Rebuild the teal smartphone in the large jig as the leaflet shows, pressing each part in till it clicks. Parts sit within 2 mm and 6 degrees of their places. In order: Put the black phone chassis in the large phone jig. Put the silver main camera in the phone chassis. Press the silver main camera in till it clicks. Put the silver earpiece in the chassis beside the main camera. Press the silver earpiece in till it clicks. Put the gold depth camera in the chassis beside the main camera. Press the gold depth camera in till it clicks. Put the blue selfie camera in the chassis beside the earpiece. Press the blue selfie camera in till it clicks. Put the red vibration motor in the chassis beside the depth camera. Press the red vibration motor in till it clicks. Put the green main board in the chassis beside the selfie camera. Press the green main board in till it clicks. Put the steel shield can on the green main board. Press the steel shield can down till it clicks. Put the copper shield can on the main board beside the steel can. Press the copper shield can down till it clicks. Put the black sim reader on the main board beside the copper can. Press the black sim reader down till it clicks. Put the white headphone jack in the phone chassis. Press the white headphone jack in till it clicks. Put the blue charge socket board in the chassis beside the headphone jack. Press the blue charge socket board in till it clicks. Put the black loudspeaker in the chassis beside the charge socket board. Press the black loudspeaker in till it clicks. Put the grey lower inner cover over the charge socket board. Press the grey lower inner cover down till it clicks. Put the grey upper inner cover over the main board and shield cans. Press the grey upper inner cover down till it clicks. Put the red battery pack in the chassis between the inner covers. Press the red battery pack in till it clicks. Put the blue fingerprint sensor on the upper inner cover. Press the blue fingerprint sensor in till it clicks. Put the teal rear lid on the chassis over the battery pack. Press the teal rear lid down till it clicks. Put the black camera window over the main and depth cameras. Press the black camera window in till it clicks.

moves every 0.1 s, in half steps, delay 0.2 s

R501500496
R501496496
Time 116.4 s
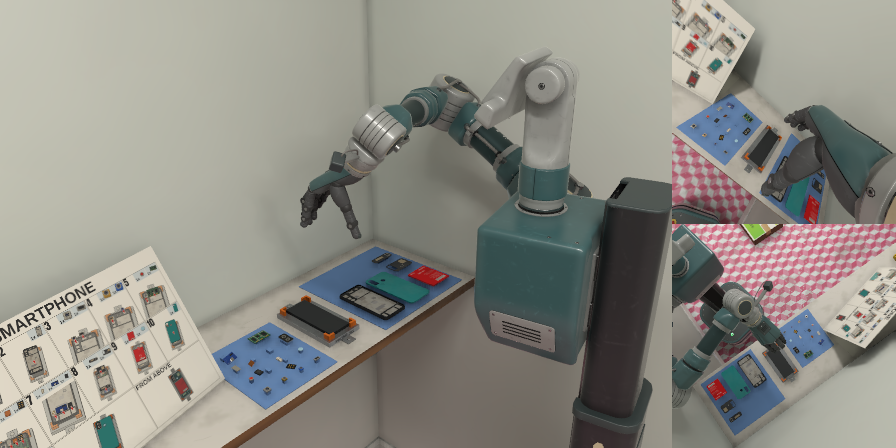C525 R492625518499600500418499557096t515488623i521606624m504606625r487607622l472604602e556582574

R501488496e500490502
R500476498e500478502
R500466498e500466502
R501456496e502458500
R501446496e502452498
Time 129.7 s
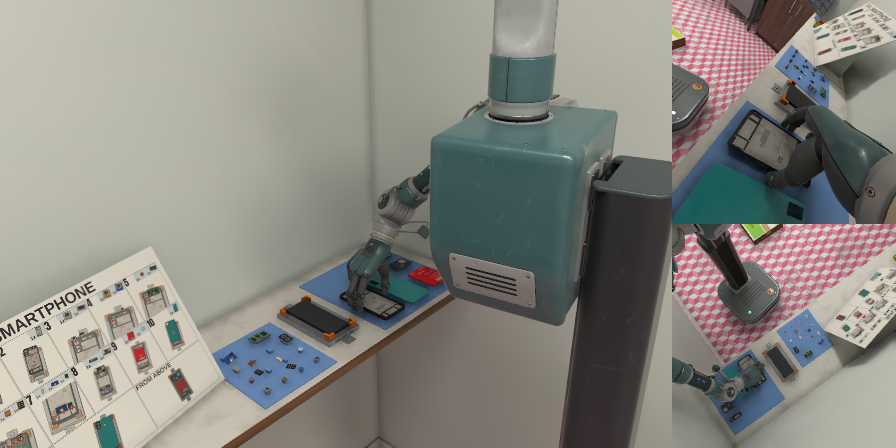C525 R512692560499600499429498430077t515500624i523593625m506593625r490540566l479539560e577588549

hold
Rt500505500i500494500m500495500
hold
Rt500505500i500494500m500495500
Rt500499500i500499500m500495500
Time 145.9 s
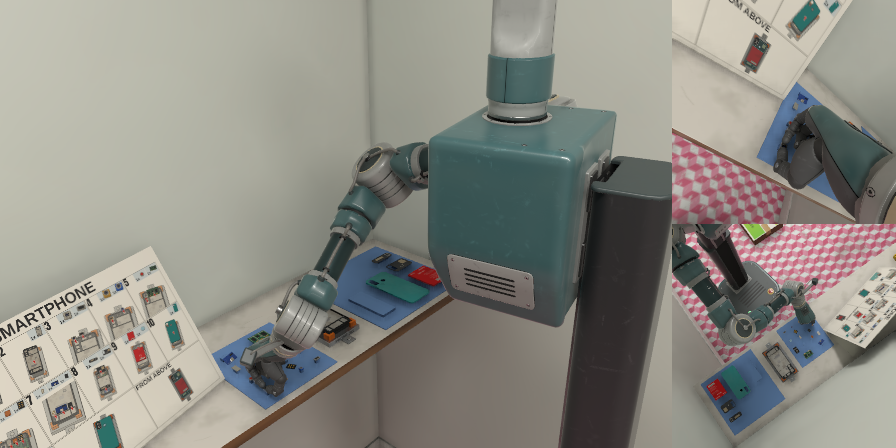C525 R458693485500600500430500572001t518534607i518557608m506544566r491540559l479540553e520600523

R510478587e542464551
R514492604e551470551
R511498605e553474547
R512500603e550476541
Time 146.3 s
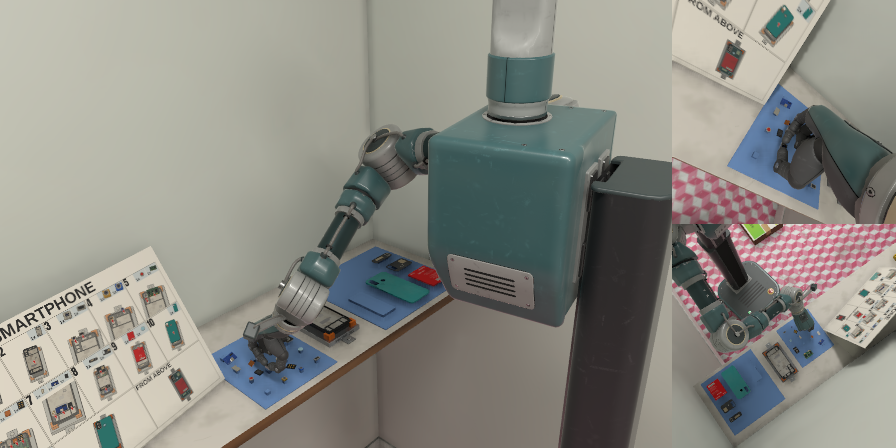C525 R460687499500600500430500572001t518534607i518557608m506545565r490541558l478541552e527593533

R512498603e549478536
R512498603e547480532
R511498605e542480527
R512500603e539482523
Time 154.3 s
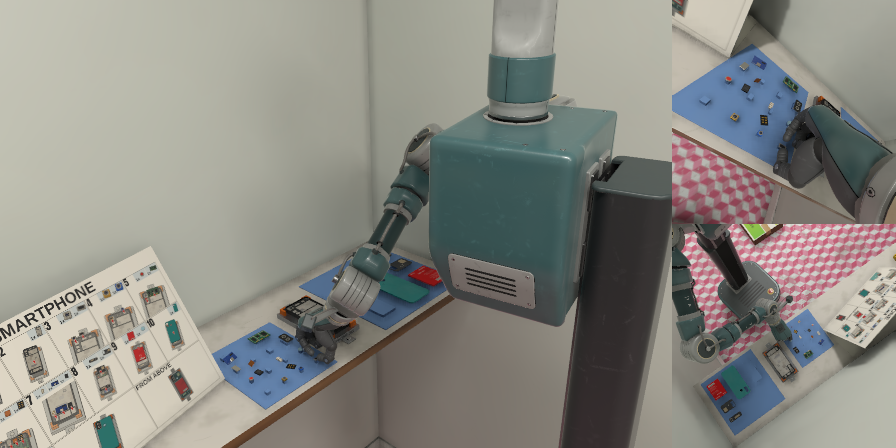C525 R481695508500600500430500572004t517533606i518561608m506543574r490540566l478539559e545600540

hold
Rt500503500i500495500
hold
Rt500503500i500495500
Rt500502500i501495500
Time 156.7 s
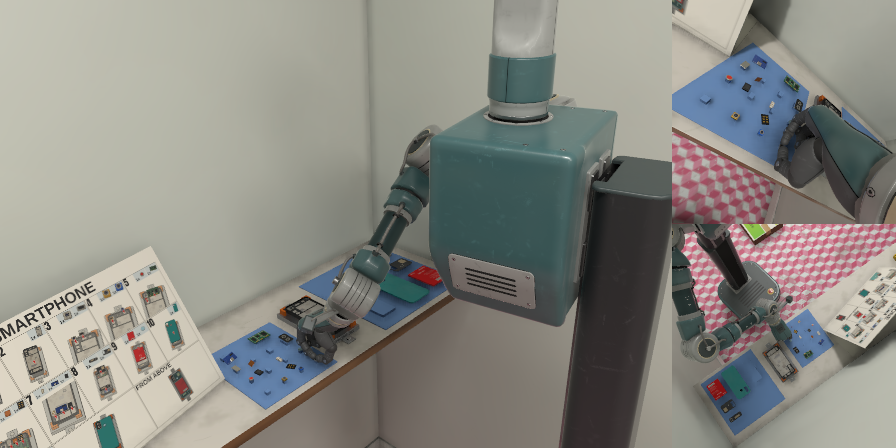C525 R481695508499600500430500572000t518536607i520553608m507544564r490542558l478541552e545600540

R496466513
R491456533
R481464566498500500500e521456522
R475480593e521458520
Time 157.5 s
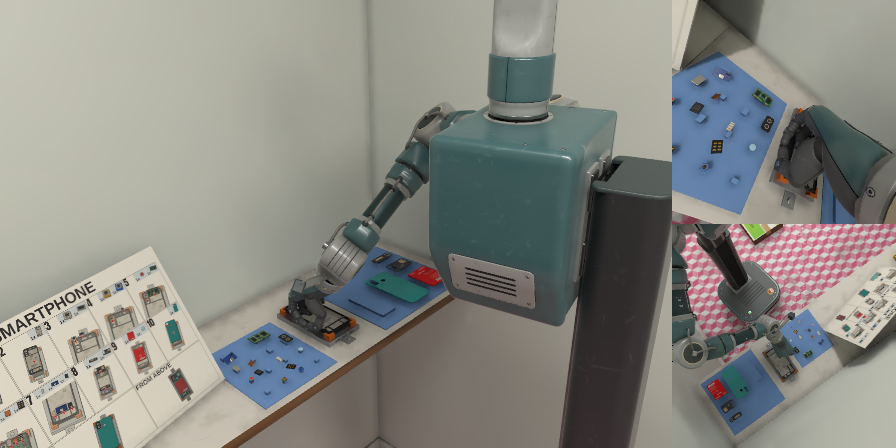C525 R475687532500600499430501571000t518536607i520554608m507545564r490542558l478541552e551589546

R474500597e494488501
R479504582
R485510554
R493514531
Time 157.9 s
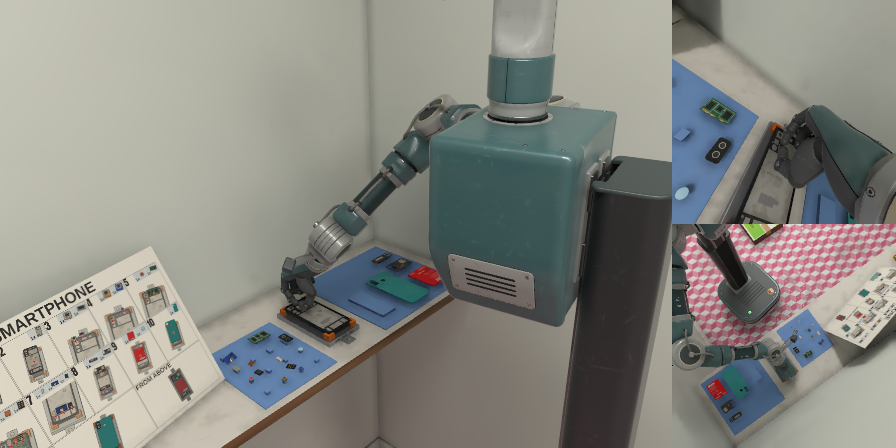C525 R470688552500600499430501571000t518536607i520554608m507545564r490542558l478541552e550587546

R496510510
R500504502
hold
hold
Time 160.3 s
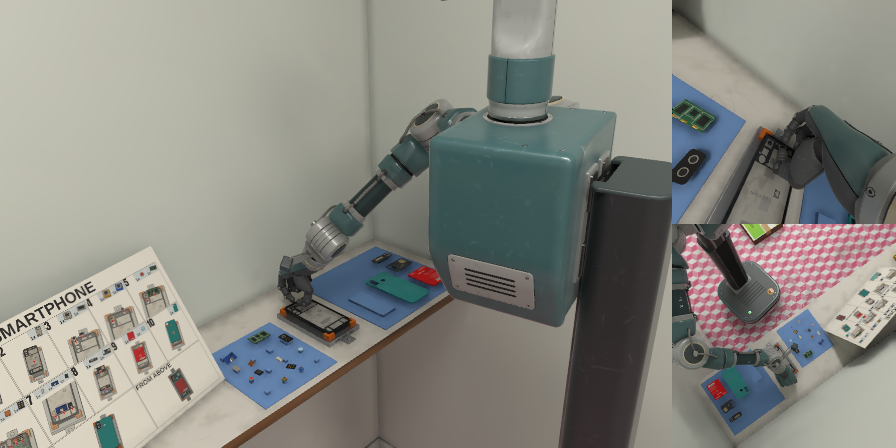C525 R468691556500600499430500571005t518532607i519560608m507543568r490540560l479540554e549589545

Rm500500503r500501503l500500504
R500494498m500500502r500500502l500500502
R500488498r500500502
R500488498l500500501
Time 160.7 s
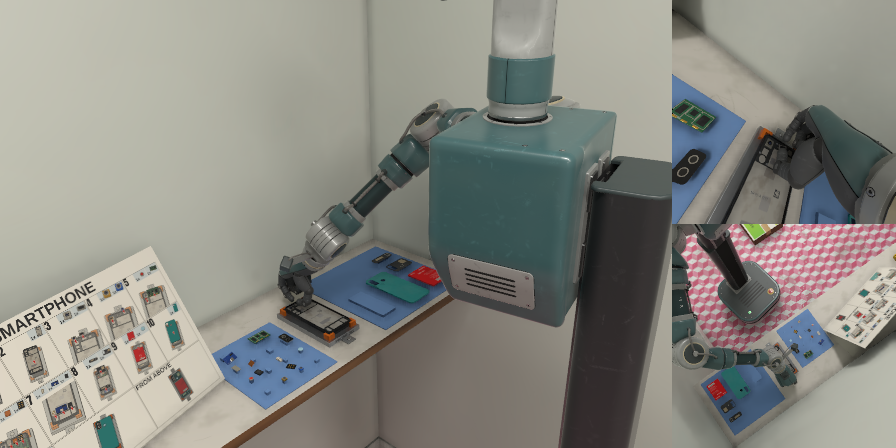C525 R468690556500600499430500571004t518533607i518561608m507543573r490540565l478539559e549588545

R501492496
hold
hold
hold
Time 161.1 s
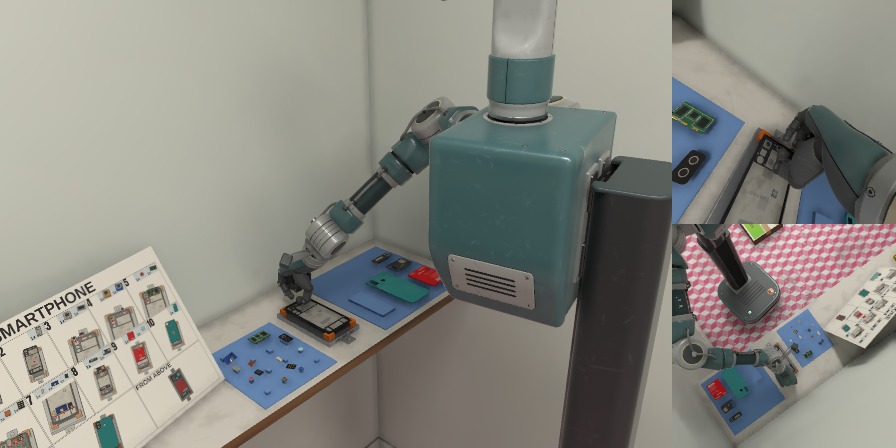C525 R468689556500600499430500571004t518533607i518561608m507543574r490540566l478539560e550588546

R500502502502504500500t499495500i499505500
R497504504502506500500t499493501i499507500
R495506505500506500500
R495504503500506500500t500497500
R498502502
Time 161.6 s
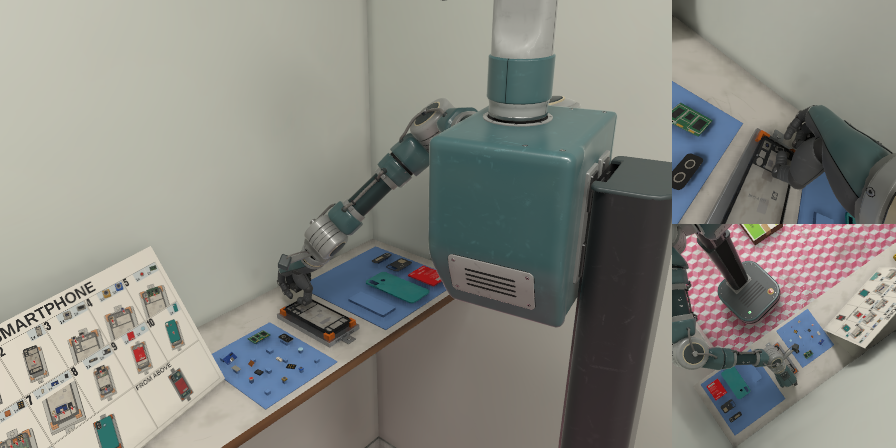C525 R468690557499600499432500574013t517527607i517567608m507543574r490540566l478539560e549589545

hold
hold
hold
R501504496
R501508496
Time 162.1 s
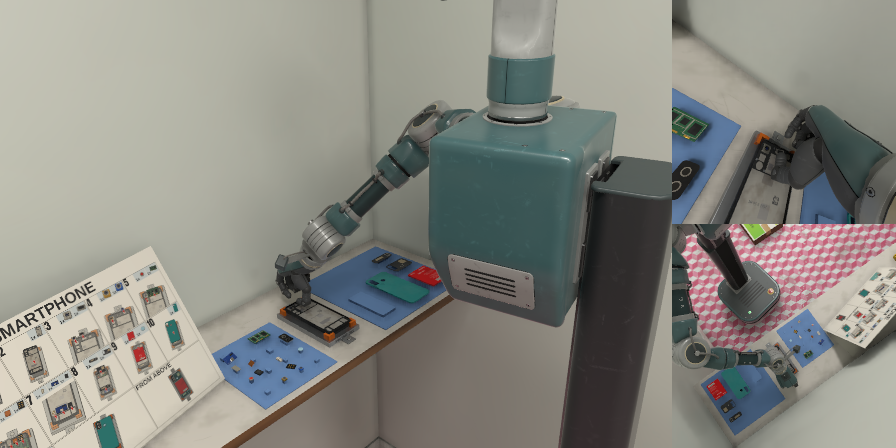C525 R467690558499600500434500575014t517526607i517568608m507543574r490540566l478539560e548589545

R501508496
hold
hold
hold
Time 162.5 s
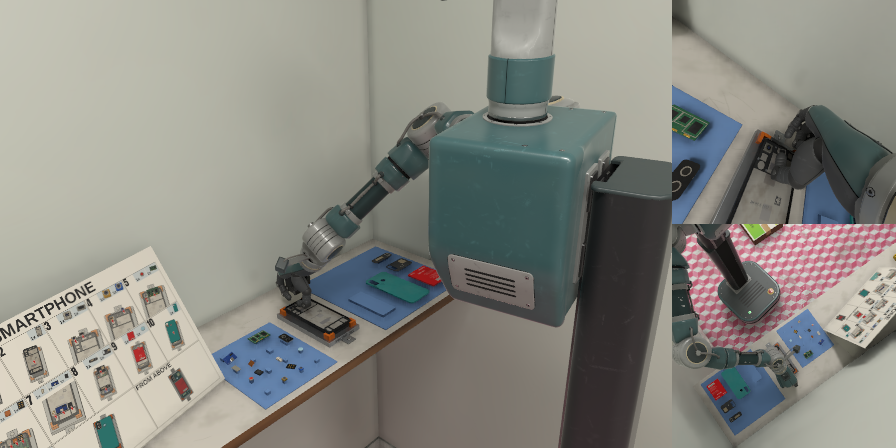C525 R467692558499600500434500575014t517526607i517568608m507543574r490540566l478539560e548590544

R500498498
R500498500
R498498500
R498498500
R498498500
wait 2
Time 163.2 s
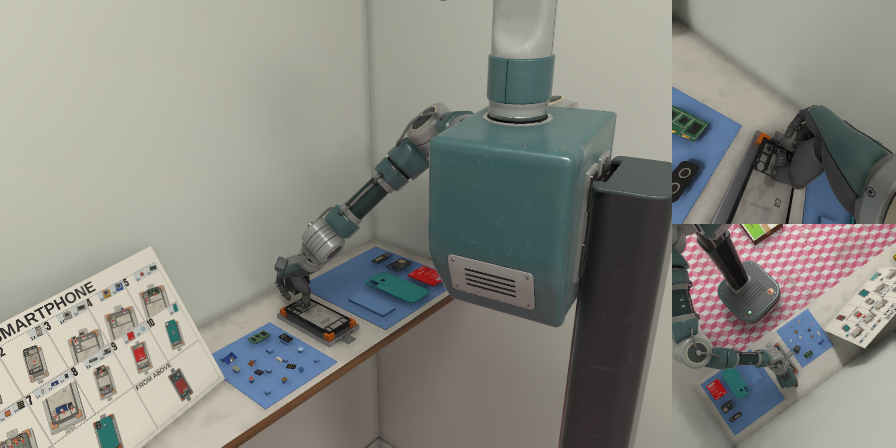C525 R467692558500600500434500575014t517526607i517568608m507543574r490540566l478539560e548590544

hold
hold
R503498496
R503492496
R503486494
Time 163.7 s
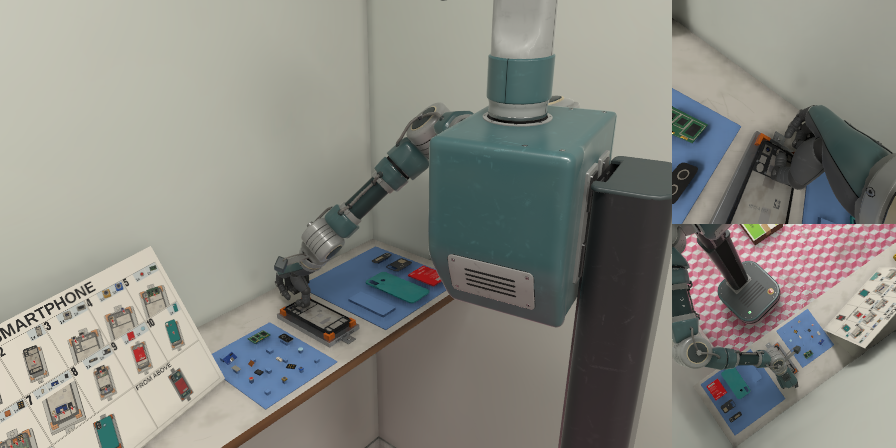C525 R467692558499600500433500575014t517526607i517568608m507543574r490540566l478539560e548590544

R508488489500494500500e505488505
R513494482500490500500e509490506
Re506494503
R505498493
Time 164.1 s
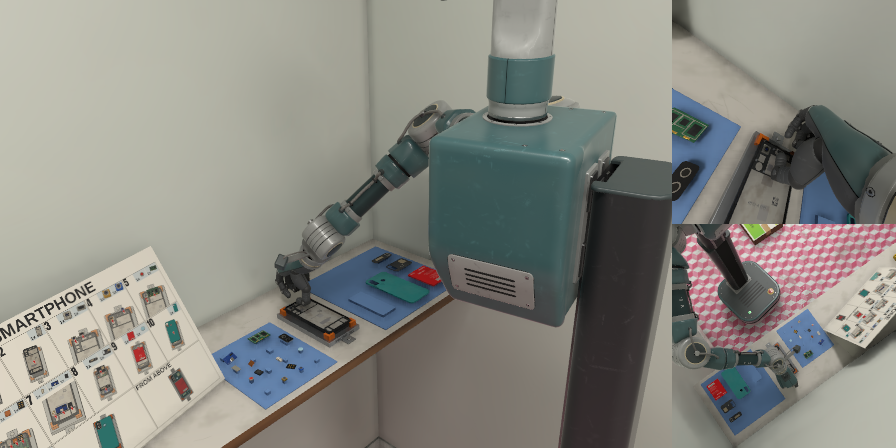C525 R468690557500600499432500573014t517526607i517568608m507543574r490540566l478539560e549588545

hold
hold
hold
R491502509493500493500
R481506517486500486500
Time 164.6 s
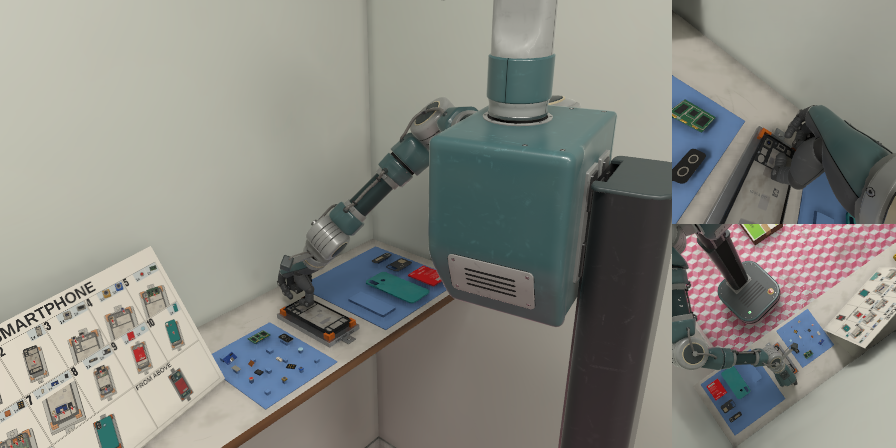C525 R469690556499600499430500572014t517526607i517568608m507543574r490540566l478539560e549588546

R477504517486498488500e468502487
R487504506491498492500e485512492
R500504500
R503506496
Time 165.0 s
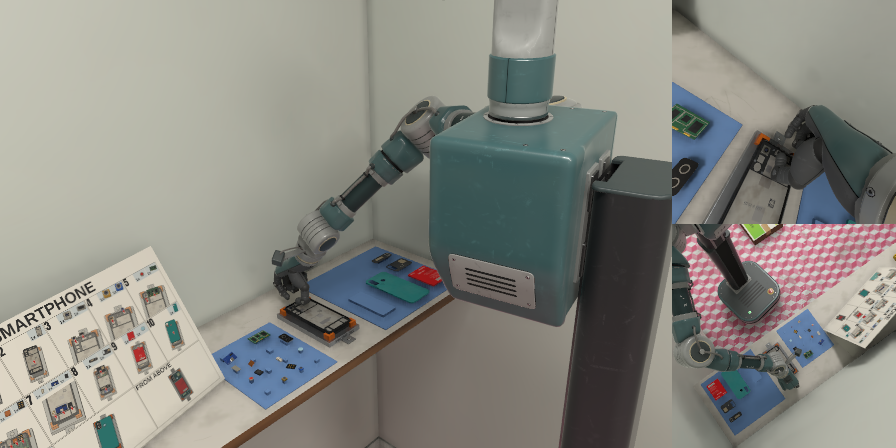C525 R465691559507599492430511571014t517526607i517568608m507543574r490540566l478539560e544588544

R505516495
R505526493
R507530495
R507530497
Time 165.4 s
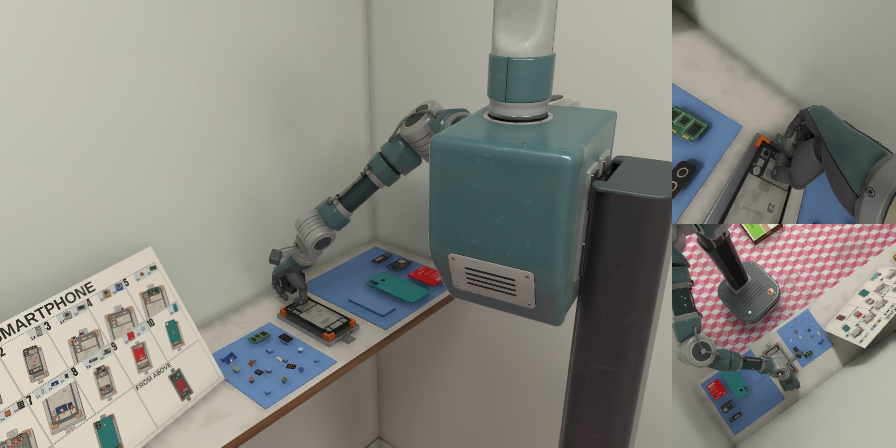C525 R466692559507599491430511571013t517527605i517568608m507543574r490540566l478539560e544589543

Rt501498504
R504528499t501497505
Rt501497506
Rt501496507
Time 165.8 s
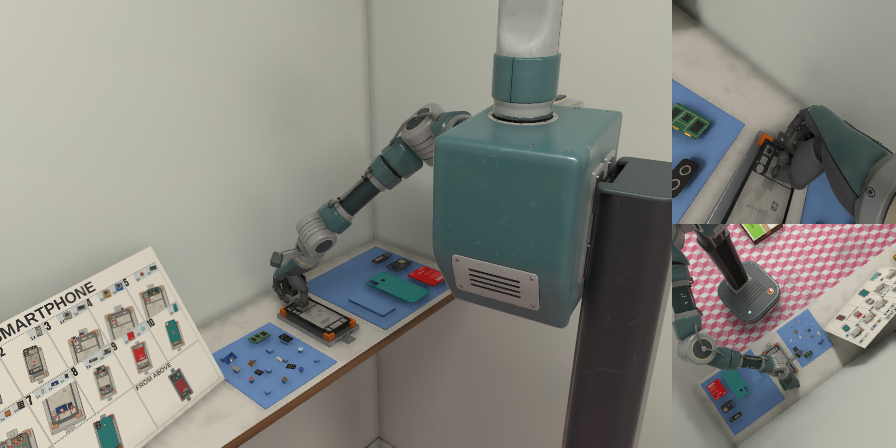C525 R466693558507599491430511571012t516528602i517568608m507543574r490540566l478539560e543590543

Rt502496507
R504516499t502501505i501494500
R506498499t502502504
R504482488t501502503i501494499
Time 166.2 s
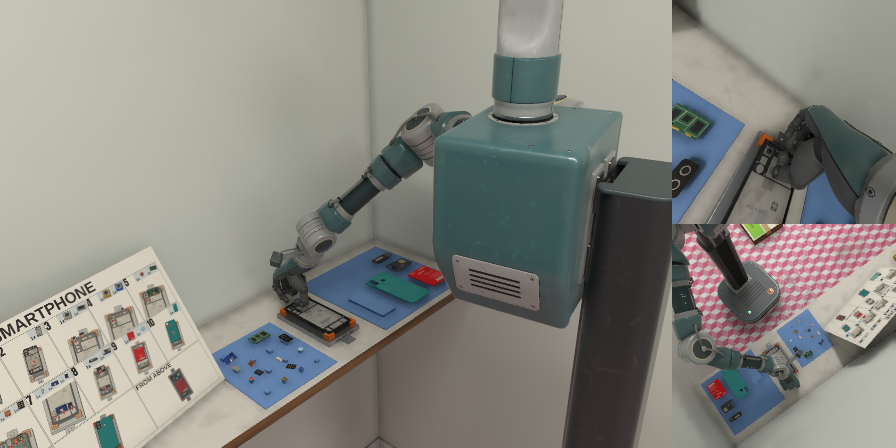C525 R466693558507599491430512571012t517528603i517567608m507543574r490540566l478539560e543590543

R503470470t500502502
R502468439504500503500t500502501i500499500e507482507
R504478412506500503500t500499500e500490502
R503492395506500503500t500502498i500495498m500500499r500500499l501500499
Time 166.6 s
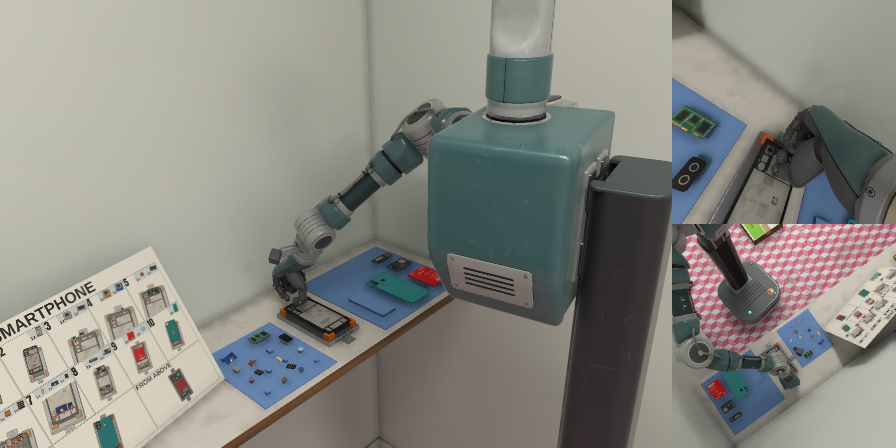C525 R466689553507599491430511571006t517531606i518561608m507543574r490540566l478539560e546587545

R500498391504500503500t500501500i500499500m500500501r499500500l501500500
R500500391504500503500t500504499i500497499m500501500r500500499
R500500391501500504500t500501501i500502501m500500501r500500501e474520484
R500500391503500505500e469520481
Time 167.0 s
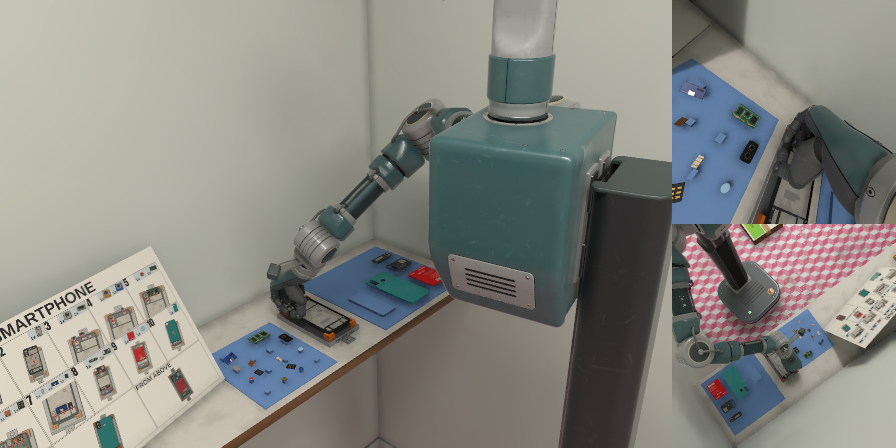C525 R466687533505600494430507571003t518533606i518559607m507543574r490540566l479539559e544589543

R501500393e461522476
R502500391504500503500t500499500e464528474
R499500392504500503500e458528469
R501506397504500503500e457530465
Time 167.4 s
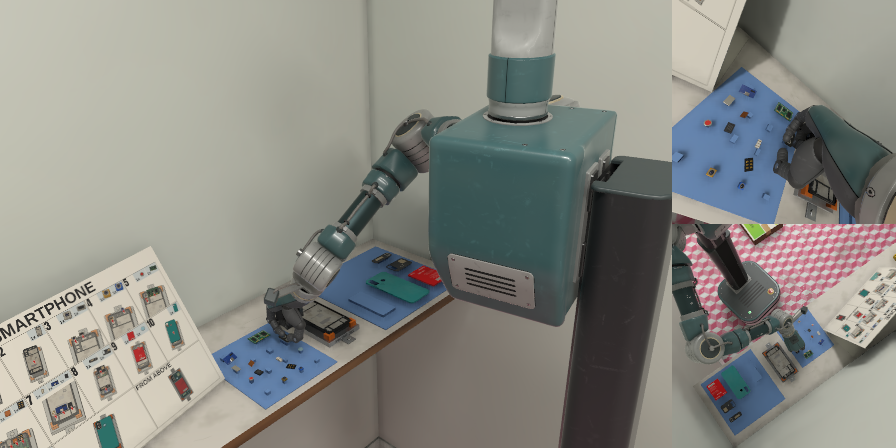C525 R466687512502600497430504571003t518533606i518560608m507543574r490540567l479539560e537593539

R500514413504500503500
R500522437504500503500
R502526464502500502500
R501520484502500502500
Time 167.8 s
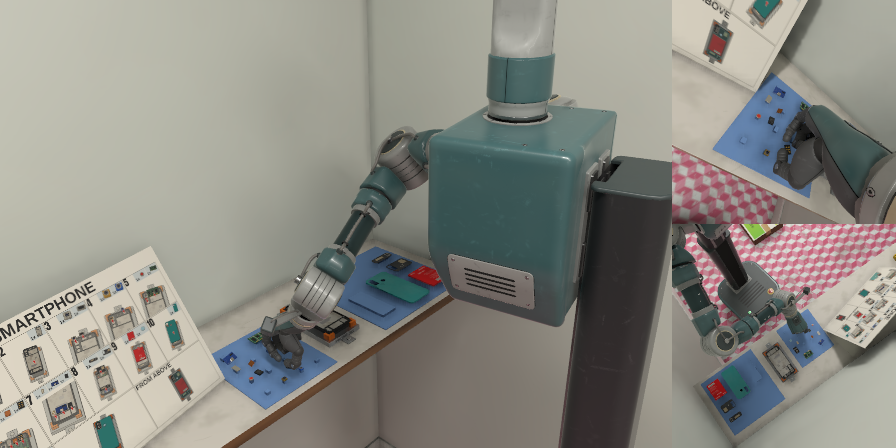C525 R466690494501600499430501572004t517533606i518560608m507543574r490540567l479539560e530600532

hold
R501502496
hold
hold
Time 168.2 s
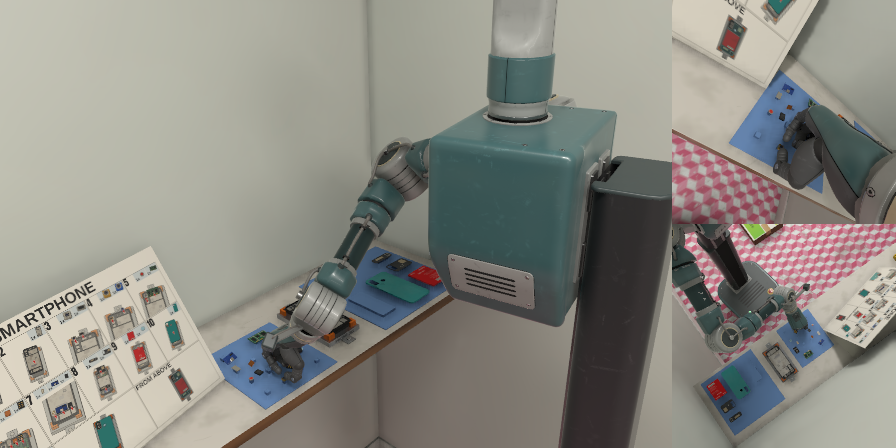C525 R466693493500600499430500572004t517533606i518560608m507543574r490540567l479539560e529602530

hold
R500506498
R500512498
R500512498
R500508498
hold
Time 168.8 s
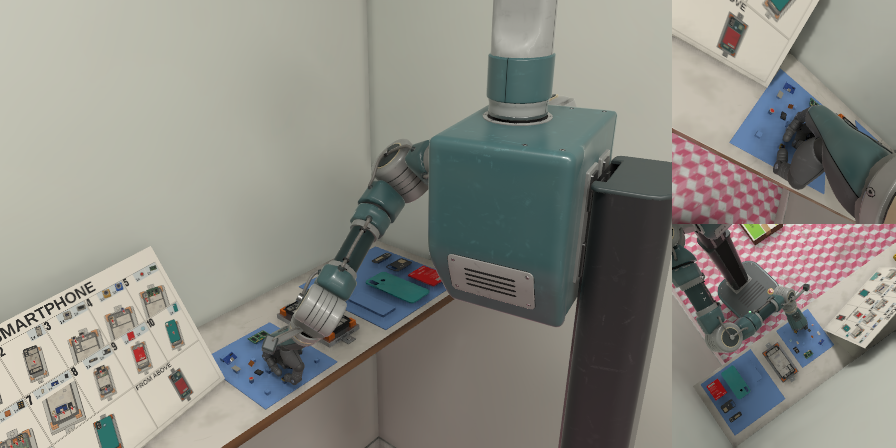C525 R466694493500600500430500572004t517533606i518560608m507543574r490540567l479539560e529604530

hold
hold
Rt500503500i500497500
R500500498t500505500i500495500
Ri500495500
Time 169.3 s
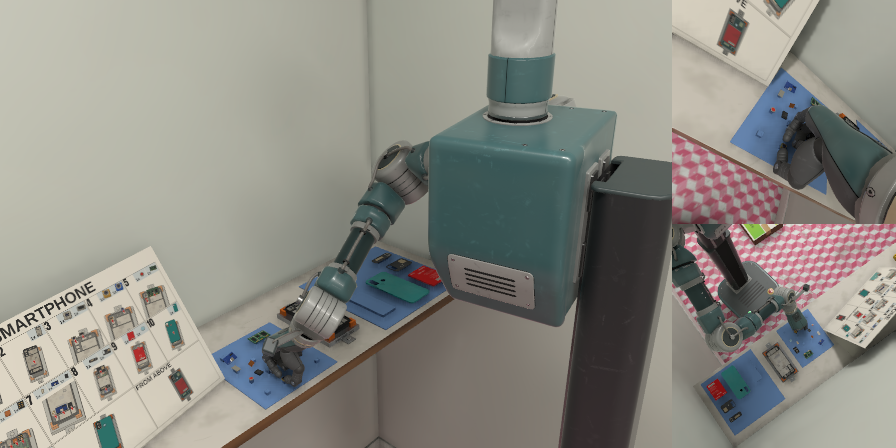C525 R466695493500600499430500572003t518533606i518560608m507543574r490540567l479539560e529604529

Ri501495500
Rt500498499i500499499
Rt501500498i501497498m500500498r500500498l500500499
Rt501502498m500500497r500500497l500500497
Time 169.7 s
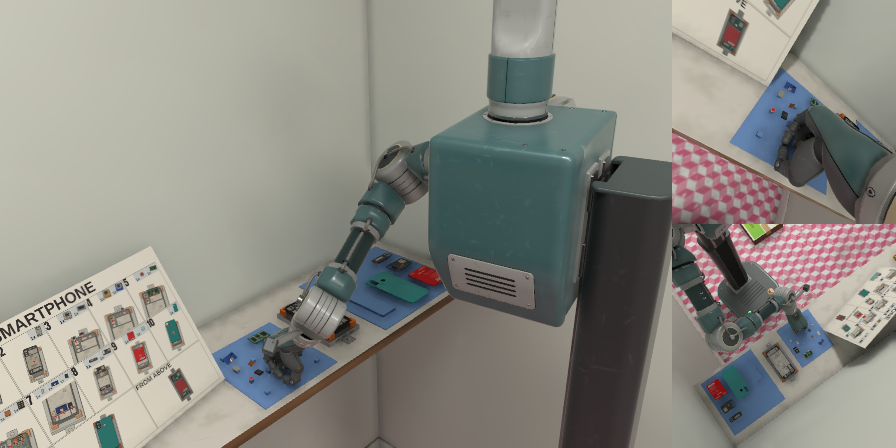C525 R466695493500600499430500572000t517536607i519556609m507543574r490540567l479539560e529604529

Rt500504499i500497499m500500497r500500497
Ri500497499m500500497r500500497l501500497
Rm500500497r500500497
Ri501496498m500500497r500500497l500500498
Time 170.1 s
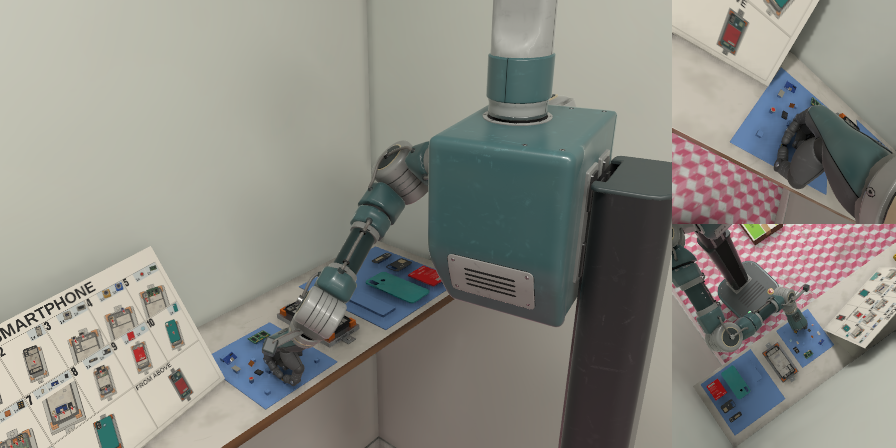C525 R466695493500600499430500572000t518536606i519556608m507543571r490540563l479539557e529604529

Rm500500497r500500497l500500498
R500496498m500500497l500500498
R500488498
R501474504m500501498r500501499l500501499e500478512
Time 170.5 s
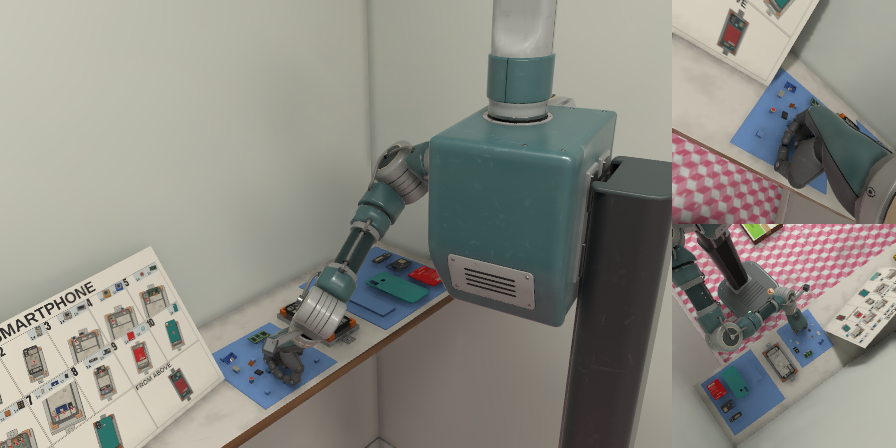C525 R466695493500600499430500572000t517536606i519555608m507543567r490540560l479540554e529604529

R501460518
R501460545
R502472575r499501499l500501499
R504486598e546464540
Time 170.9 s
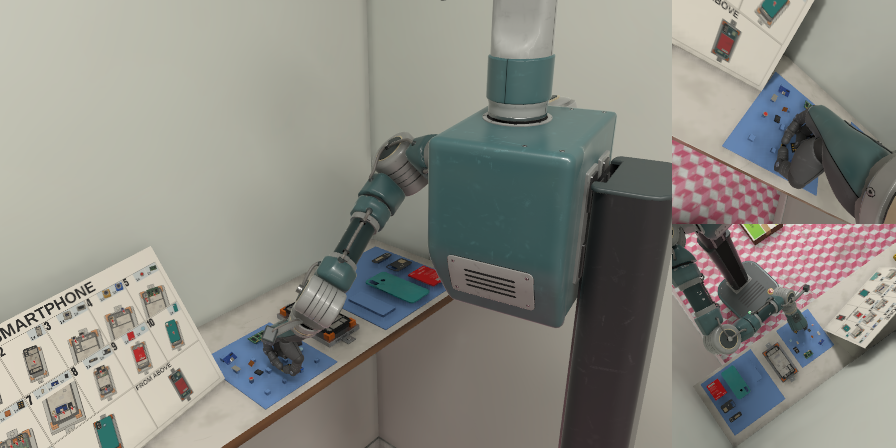C525 R466688497499600500430500571000t517536606i519555608m507544565r490540559l479540553e531599533

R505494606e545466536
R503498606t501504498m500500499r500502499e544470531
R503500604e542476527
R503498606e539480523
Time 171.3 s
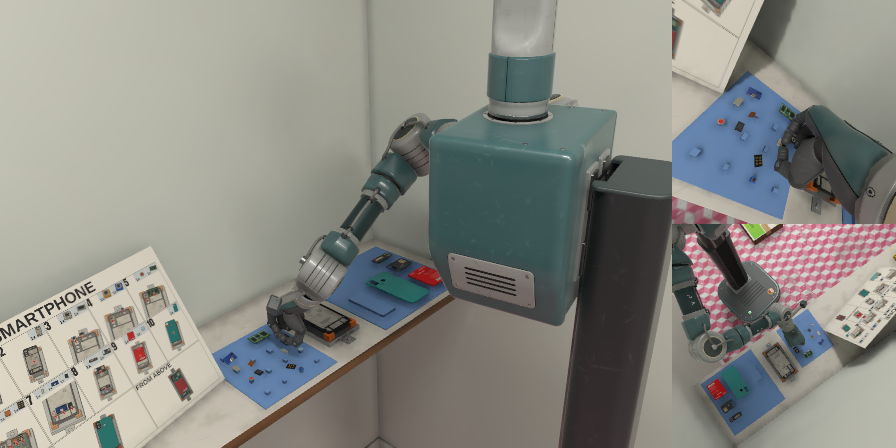C525 R467687518499600499430500571000t518536606i519555608m507544565r490542558l478541552e540592541

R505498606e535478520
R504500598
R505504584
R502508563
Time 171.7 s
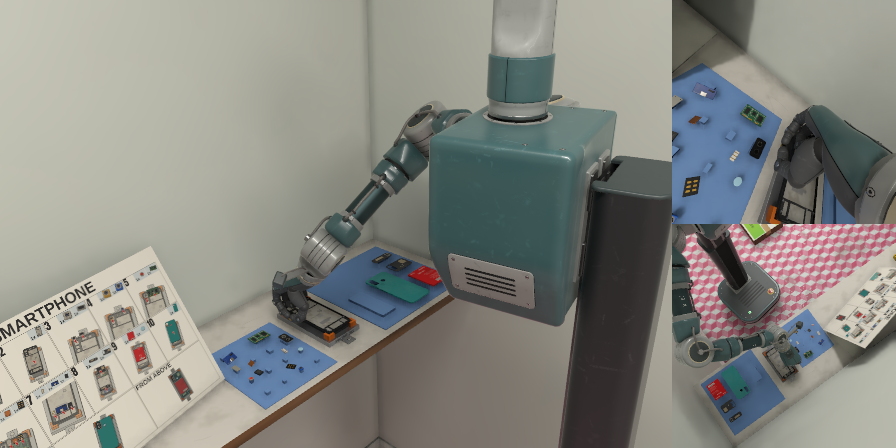C525 R467687539500600499430500571000t518536606i519555608m507544564r490543557l478541552e547588545

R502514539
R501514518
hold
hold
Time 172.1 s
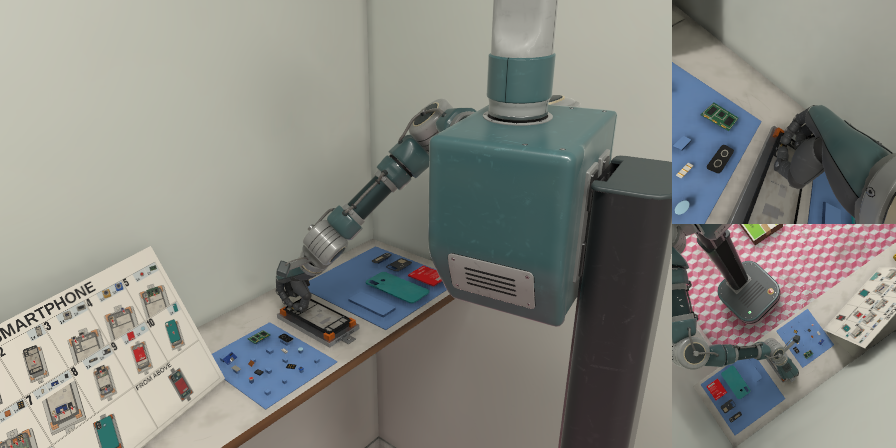C525 R468690549500600499430500571000t518536606i519555608m507544564r490543557l478541552e549589545

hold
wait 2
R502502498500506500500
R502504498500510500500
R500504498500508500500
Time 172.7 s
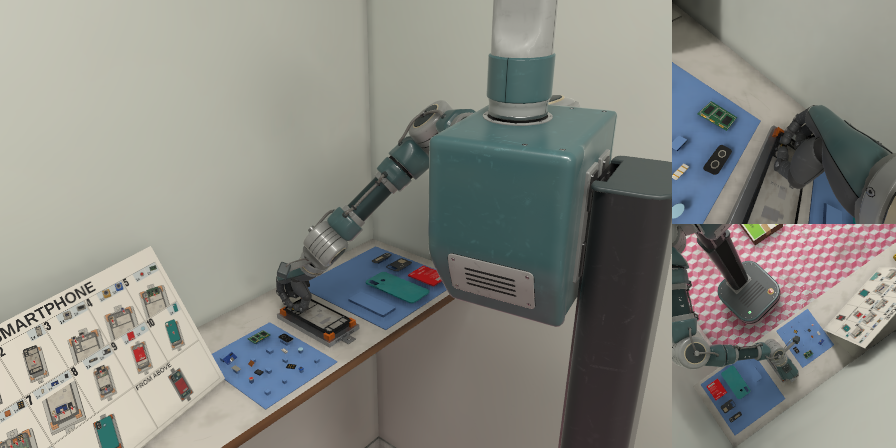C525 R468690549499600500430500572000t518536606i519555608m507544564r490543557l478541552e548589545

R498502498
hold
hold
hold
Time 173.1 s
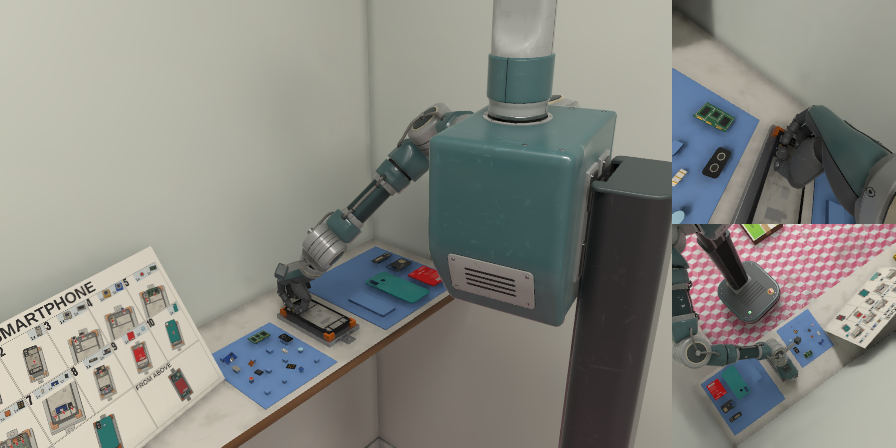C525 R468691549499600499434500575000t518536606i519555608m507544564r490543557l478541552e548590544

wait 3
Rt500502499i500498499
Rt500499500i500499500
Ri500501500
Rt500498500i500502500
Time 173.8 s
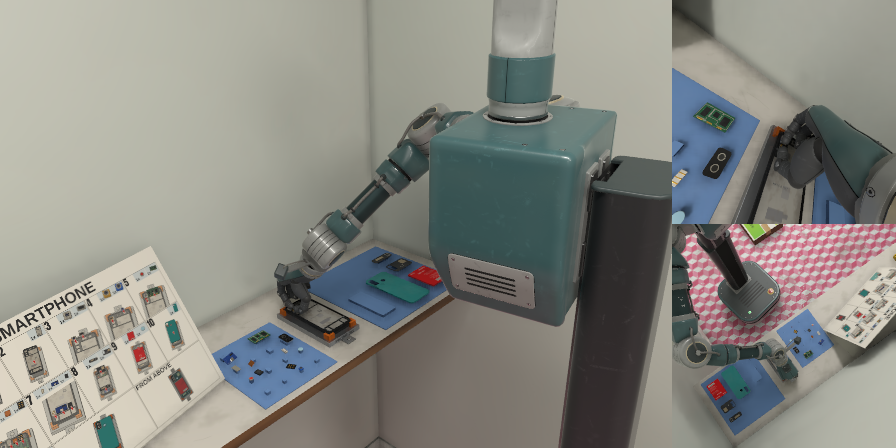C525 R468691549499600499433500575000t518535606i519555608m507544564r490543557l478541552e548590544

Rt500497500i500503500
Ri500503500
Rt500499500
hold
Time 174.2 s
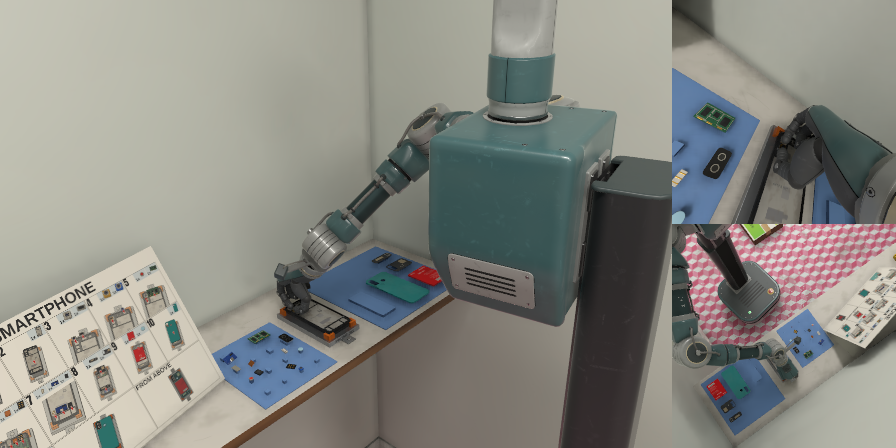C525 R468691549499600499433500575004t518532606i519558608m507544564r490543557l478541552e548590544

R501498496i500501500
hold
R501494496
R500488498i499502500m500499504r500500502l500499502
R500486498m500500506r500497504
Rm500500506r500497504l501497504
Rm499500506r500500502
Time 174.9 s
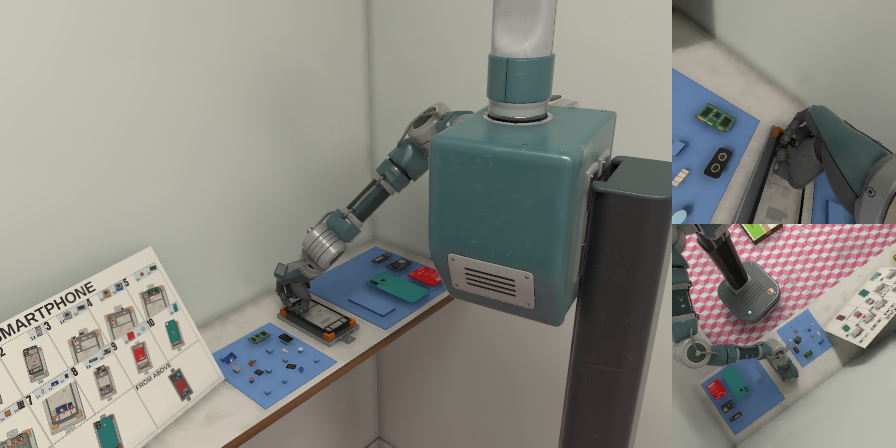C525 R468690549499600499433500575004t518533606i518560608m507543566r490543558l478541553e548589545

Rr500500502l501498503
Rr500500502l500500502
Rr500500502
Rm500500501r500500502l500501501
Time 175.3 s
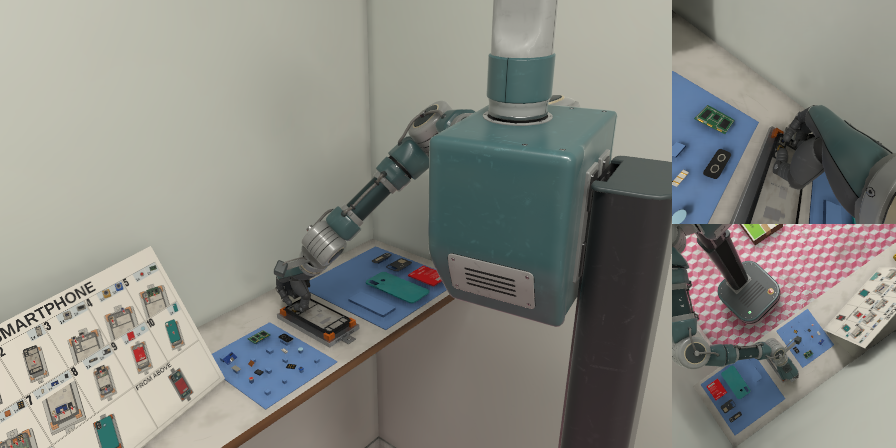C525 R468689549499600499433500575005t518533606i518561608m506543573r490541562l479538557e548589545

R500500498t500497500i500502500r500500502l500501501
R493502507500496500500r500500502l501500501e490500496
R483506516500492500500t500498500l500500501e485496495
R483506516500492500500r500500501
R491506509
